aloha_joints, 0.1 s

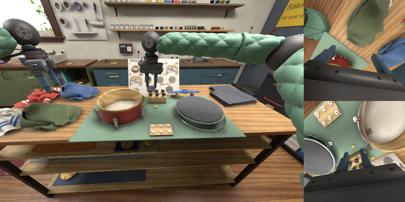R joints 112 28 -93 106 -70 92 -87, 681 17 188, 0 -1 -100, 26 96 -1, 34. L joints 117 77 -92 114 106 -109 -20, 601 494 220, 0 0 -100, 87 50 0, 110. Torso joints 481. Base. Head 1 32. Camera 150 6 422, 84 1 -54, 2 -100 0
[2.043, 1.351, -1.609, 1.997, 1.847, -1.904, -0.356, 1.00, 1.952, 0.492, -1.622, 1.848, -1.221, 1.604, -1.524, 0.31, 0.481, 0.000, 0.000, 0.000, 0.017, 0.557]

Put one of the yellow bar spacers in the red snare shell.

[2.043, 1.350, -1.609, 1.997, 1.848, -1.905, -0.356, 1.00, 1.912, 0.518, -1.673, 1.853, -1.272, 1.549, -1.444, 0.31, 0.481, 0.000, 0.000, 0.000, 0.020, 0.557]
